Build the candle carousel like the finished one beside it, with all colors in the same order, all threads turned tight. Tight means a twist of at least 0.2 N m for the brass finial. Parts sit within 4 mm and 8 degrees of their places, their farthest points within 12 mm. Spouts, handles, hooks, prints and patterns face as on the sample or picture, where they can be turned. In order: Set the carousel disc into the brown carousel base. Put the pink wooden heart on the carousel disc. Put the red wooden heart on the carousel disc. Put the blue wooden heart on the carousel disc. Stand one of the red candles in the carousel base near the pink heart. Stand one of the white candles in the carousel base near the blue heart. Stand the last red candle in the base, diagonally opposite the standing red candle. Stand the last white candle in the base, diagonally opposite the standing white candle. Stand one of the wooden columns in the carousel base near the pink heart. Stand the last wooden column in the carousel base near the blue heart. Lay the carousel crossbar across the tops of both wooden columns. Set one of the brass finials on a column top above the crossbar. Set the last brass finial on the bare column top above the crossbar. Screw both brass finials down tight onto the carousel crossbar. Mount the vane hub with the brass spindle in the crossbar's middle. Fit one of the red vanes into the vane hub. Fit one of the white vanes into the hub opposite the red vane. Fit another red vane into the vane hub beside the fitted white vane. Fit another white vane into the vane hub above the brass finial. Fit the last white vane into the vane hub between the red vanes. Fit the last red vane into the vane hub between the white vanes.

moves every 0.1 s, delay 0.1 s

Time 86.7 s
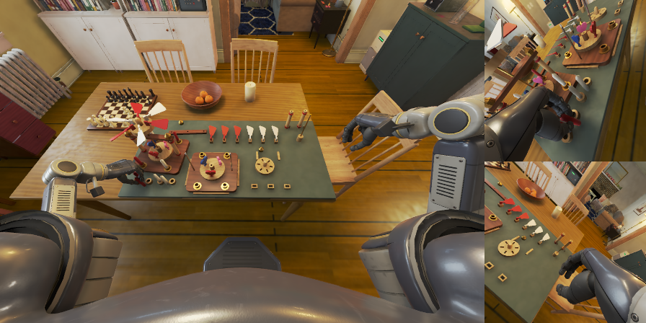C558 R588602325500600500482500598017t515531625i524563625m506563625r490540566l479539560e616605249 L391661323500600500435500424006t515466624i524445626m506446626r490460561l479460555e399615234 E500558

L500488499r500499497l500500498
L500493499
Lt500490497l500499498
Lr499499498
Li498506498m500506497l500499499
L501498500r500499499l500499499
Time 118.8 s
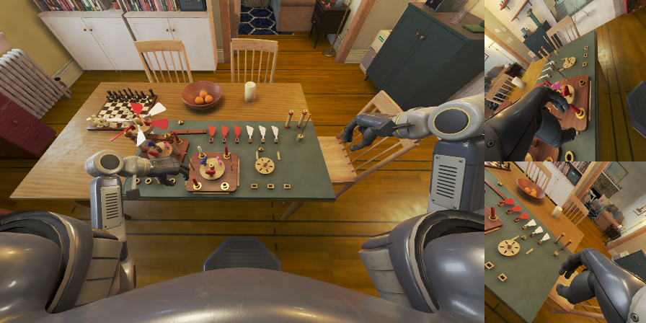C558 R588602325500600500482500598017t515531625i524563625m506563625r490540566l479539560e615605249 L440644313505600501417504444038t515479624i523427625m507427625r490459566l478461560e424630235 E500558

L451503505499483502500e500501506
L456504520499483502500e483496511
L463504531499482502500
L470506533499482502500
L477510528500482502500
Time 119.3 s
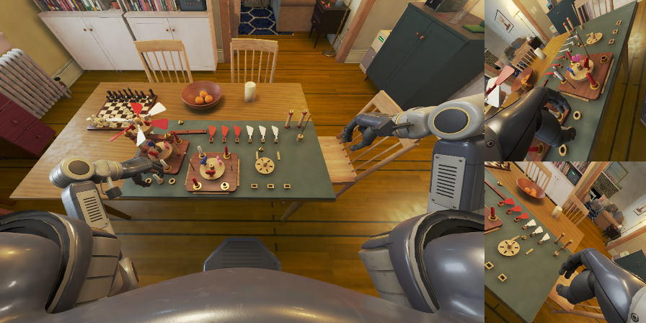C558 R588602326500600500482500598017t515531625i524563625m506563625r490540566l479539560e616605249 L416646318502600500440501420038t515480624i523427625m507427625r490459566l478461560e422629236 E500558

L485513520501484501500
L492513511501486501500
L497510504500490501500
L500504501500495501500
hold
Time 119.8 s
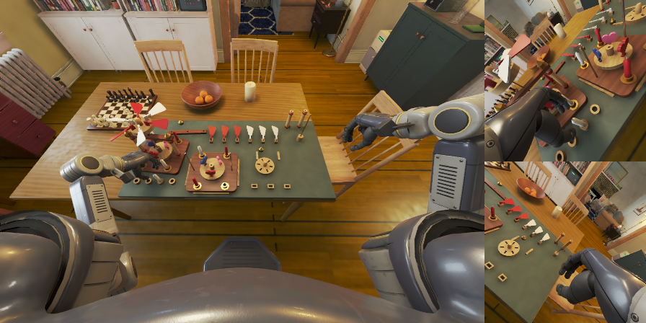C558 R588602325500600500483500598017t515531625i524563625m506563625r490540566l479539560e616605249 L408652327501600500464500407038t515480624i523427625m507427625r490459566l478461560e422630239 E500558

hold
L500500499
L500503499t500494500i500505500m500504500
L501508499
L501515499t500495500i500505500m500504500
